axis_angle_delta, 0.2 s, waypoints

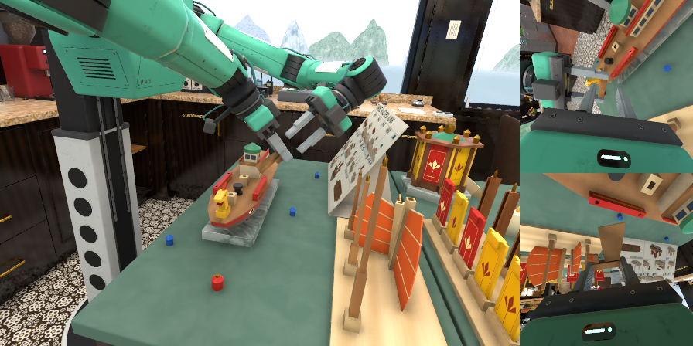R 481 -107 1003, 54 31 -78, -49 87 0, 49. L 510 -77 1024, -64 -37 -67, 58 34 -74, 38. Base. Camera 586 -742 1200, -22 91 -36, 97 25 4

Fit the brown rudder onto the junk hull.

right position: -0.1 0.0 -0.2; gripper: 3.9
left position: -0.7 -0.4 -0.8; rotation: -0.92 -0.20 0.35 0.1
base: 0.0 0.0 0.0
